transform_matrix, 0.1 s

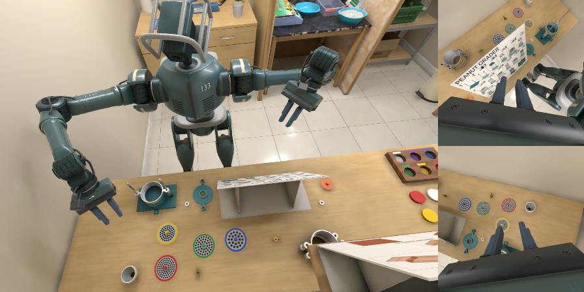R 562 -277 322, 44 24 -87, 49 -87 1, 33. L 335 324 436, 27 -41 -87, -82 -57 1, 20. Base. Camera 782 86 983, -56 0 -83, 9 99 -6
right matrix: 0.756 0.487 0.438 0.562 0.425 -0.874 0.237 -0.277 0.498 0.007 -0.867 0.322; gripper: 0.033
left matrix: 0.502 -0.822 0.268 0.335 -0.715 -0.569 -0.406 0.324 0.486 0.012 -0.874 0.436; gripper: 0.020
base: 0.000 0.000 0.000

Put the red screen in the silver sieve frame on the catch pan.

right matrix: 0.760 0.479 0.440 0.570 0.419 -0.878 0.233 -0.271 0.498 0.007 -0.867 0.306
left matrix: 0.502 -0.822 0.268 0.336 -0.715 -0.569 -0.406 0.323 0.486 0.012 -0.874 0.436
